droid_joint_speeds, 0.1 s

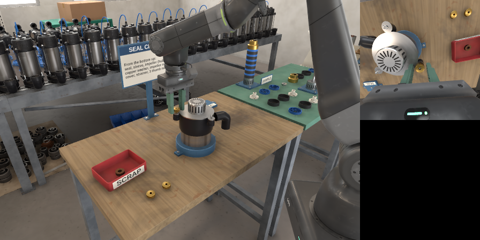R joints 22 36 77 0 67 -158, 525 -254 160, 0 0 -100, 70 72 0, 33. Torso joints 376. Camera 400 492 534, 13 -86 -49, -99 -15 -1

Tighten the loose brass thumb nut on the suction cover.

[0.00, 0.01, -0.02, 0.00, 0.01, 0.00, 1.00, 0.000]
